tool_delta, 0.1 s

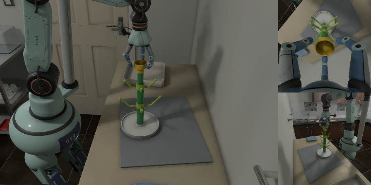R 7 448 892, 2 100 1, 94 -2 33, 70, tips 0 -43 146, 37 22 146, -37 22 146. Base. Camera 818, 0 56 83, 100 0 0

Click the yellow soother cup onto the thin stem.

R500500493500500500504t500498500i502501500m498501500 B500500500
